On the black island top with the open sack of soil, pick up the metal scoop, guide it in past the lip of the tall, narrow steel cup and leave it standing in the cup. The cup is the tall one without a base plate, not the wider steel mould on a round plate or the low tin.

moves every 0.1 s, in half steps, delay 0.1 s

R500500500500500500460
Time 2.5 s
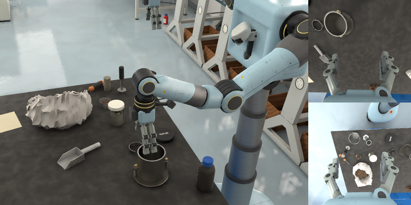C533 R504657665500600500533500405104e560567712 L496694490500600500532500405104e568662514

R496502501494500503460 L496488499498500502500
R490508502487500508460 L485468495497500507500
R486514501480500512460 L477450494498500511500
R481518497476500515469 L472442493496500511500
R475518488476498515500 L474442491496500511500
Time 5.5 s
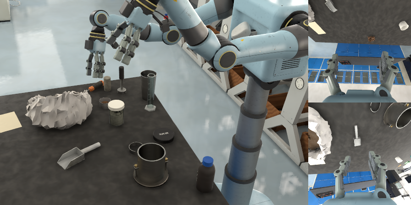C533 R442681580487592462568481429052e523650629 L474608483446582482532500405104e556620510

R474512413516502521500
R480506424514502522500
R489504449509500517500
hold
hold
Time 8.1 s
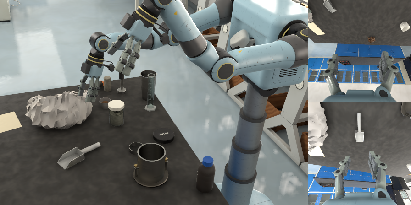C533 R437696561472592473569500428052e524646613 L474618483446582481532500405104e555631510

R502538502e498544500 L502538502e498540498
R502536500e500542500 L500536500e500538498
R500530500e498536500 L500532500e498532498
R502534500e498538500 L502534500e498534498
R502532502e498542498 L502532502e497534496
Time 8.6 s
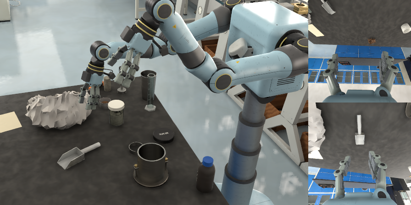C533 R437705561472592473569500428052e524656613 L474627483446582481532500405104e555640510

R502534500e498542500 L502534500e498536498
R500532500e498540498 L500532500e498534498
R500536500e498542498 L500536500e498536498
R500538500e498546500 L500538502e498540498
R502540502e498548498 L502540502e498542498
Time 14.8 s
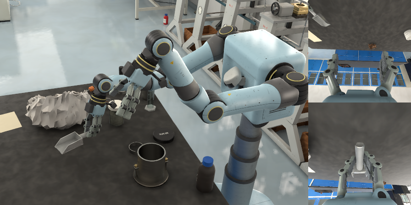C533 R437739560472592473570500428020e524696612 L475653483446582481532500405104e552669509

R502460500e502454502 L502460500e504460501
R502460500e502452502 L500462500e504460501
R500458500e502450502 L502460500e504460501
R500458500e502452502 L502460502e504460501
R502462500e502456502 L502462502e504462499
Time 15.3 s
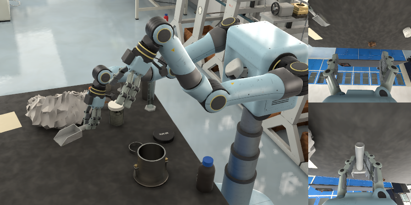C533 R437729560472592473570500428020e524684612 L475643483446582481532500405104e553658509

R502464500e502456502 L500464500e504462499
R502464500e502456502 L500464500e504464499
R500460502e500454502 L502462500e504462499
R500460502e502454502 L502460502e504460499
R500458500e500454500 L502460502e504460499
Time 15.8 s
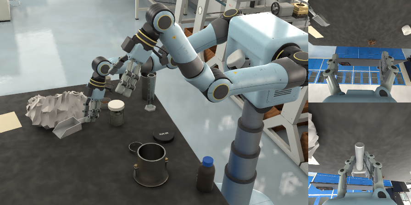C533 R437720561472592473570500428020e524672612 L475633483446582481532500405104e554648509

R502464500e502458500 L500464500e502462500
R502464500e502456500 L500464500e502462500
R502458500e502454500 L502458500e502458500
R500452500e500452500 L502454502e502456500
R500460502e500456500 L502460502e502460500
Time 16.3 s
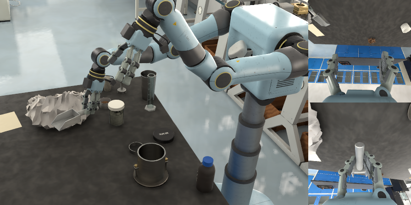C533 R437710560472592473570500428020e524660612 L474623483446582481532500405104e555638510

R500462502e500458502 L500464502e502462500
R500464500e500456500 L500464500e502464500
R502462500e500456500 L502462500e502462500
R502460502e500456500 L502460500e502460500
R502454500e500454500 L502456500e502456500
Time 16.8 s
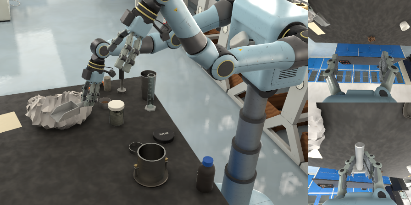C533 R437700560472592473570500428020e524648613 L474614483446582481532500405104e555628510

R500456500e500452500 L502456502e502456500
R500458500e500454500 L502458502e502458500
R502462502e500458500 L500460502e502460500
R500464502e500454500 L500464500e502464500
R502472502e500456500 L502472500e502474500
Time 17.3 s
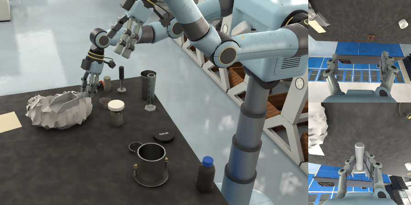C533 R437690560472592473570500428020e524636613 L474603483446582481532500405104e555617510

R502482500 L502484500
R500490500 L502492500
hold
hold
hold
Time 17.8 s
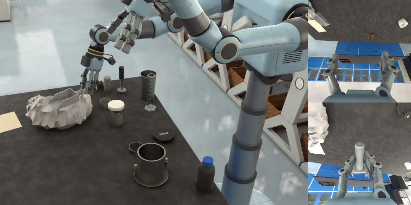C533 R437687560472592473570500428020e524630613 L474601483446582481532500405104e556613510

hold
R502494502493508497500
R505490503488516492500 L500498502
R508488509483520485500
R509486515480522481500
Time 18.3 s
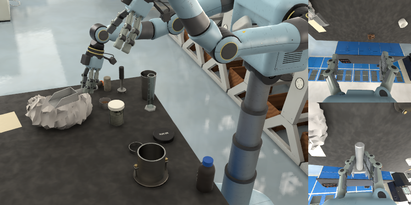C533 R438686561474592470564493424020e524633614 L474600483446582481532500405104e556613510

R511488526480524477500
R515490536481524475500
R517492546483522475500
R520496553485520472500
R521496561484520470500
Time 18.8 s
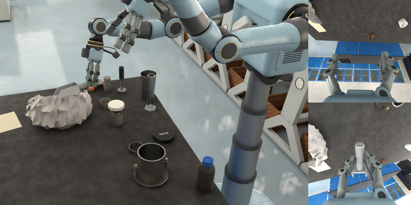C533 R441684569485590459544469416020e523639621 L474600483446582481532500405104e556613510

R525496567486520470500
R530498572486520470500
R532498575486520470500
R535498577488520468500
R537498579488520468500
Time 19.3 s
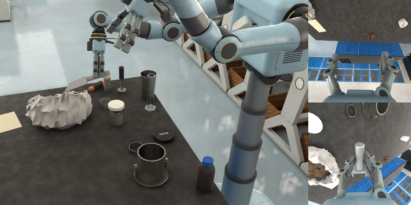C533 R448683587500586449517450415020e523649634 L474600483446582482532500405104e556613510

R541498578488520470500
R543500579489522472500
R545498577489524472500
R546496575489524472500
R548494572489524472500
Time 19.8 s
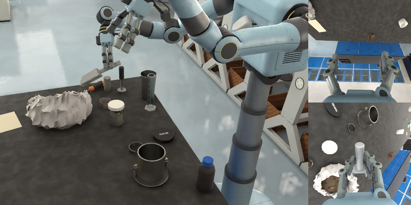C533 R459683607510579439486441421020e527659652 L474600483446582482532500405104e556613510

R548494572490524469500
R550492572490524469500
R550490572490524469500
R550490572492524469500
R550488574494522469500
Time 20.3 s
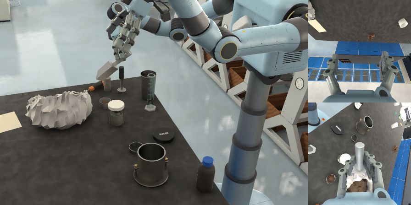C533 R471681625515570430454442433020e536665674 L474600483446582482532500405104e556613510

R550488574494520469500
R551488576494518467500
R551492576493518465500
R551494576495518464500
R548496574495518464500
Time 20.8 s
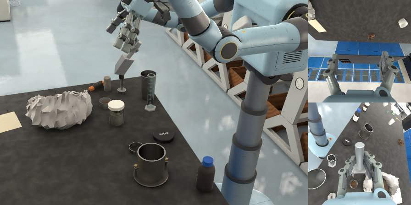C533 R484679644522560423428457445020e547662697 L474600483446582482532500405104e556613510

R548498574496516466500
R548504572496516466500
R547510569498516466500
R545512565498518466500
R540512562498518470500
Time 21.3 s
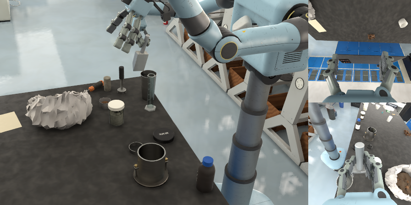C533 R496680662527550418411480459020e559653715 L474600483446582481532500405104e556613510

R531512549500514476500
R523508534501510482500
R514504520500506490500
R506502511501504494500
hold
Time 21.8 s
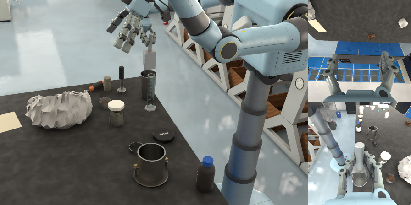C533 R503683672526545415405496469020e566645724 L474600483446582481532500405104e556613510

R502500502
hold
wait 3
R502498498
hold
hold
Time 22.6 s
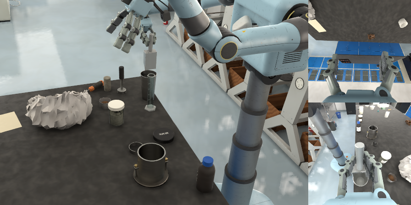C533 R503683672526545415405497469020e566644724 L474600483446582481532500405104e556613510

hold
R496516503
R492534503498500500500
R494538501
R498534500
R500534500
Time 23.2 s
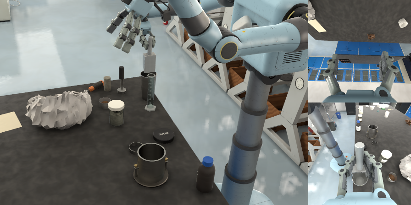C533 R502688673526544414405497469020e565650720 L474600483446582481532500405104e556613510

R502538500
R502546500
R500554500
R500558498
R502558498
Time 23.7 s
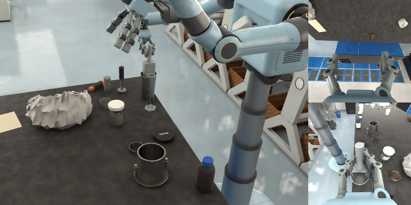C533 R502699673526544414405497469020e564657715 L474600483446582481532500405104e556613510

R502552500
R502544500
R502526500
hold
hold
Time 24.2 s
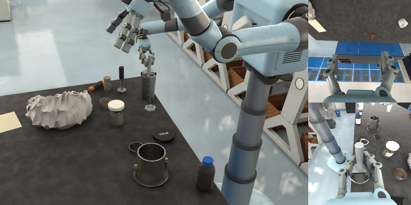C533 R502712673526544414405497469020e562664708 L474600483446582481532500405104e556613510

hold
hold
hold
R498498502
hold
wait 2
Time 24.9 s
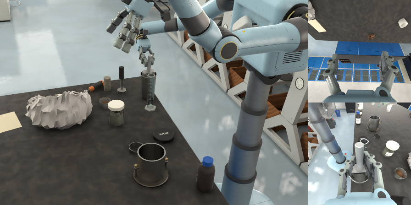C533 R502712673526545414405497469020e562664708 L474600483446582481532500405104e556613510

R502502500
R502506500
R500508500
R500508500
R500510500
R502510500
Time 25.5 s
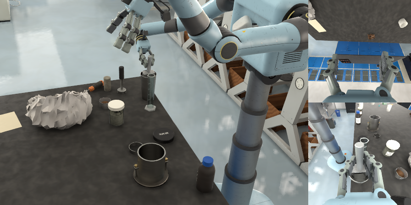C533 R502713673526545414405497469020e561664707 L474600483446582481532500405104e556613510

R502510500
R500498500
hold
hold
hold
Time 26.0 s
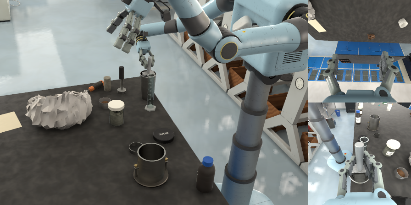C533 R501714673526545415405497469020e561664706 L474600483446582481532500405104e556613510

hold
hold
R502500500500500500526
hold
hold
hold
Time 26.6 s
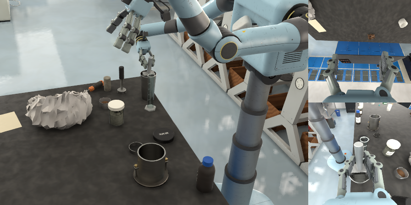C533 R502714673526545415405497469030e561665707 L474600483446582481532500405104e556613510

hold
hold
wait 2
R498482509500500500540
R493464520500500500540
R492444532500500500540
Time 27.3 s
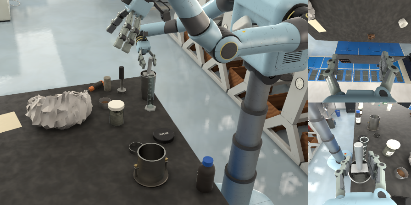C533 R501713673526545414405497469047e561664707 L474600483446582481532500405104e556613510

R491432538500500500540
R489426541500500500538
R489428539
R492440532
R495454525
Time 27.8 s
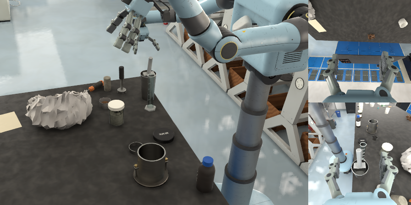C533 R499697683526545415405497469104e560655714 L474600483446582481532500405104e556613510

R498474513
R499490504
hold
hold
hold
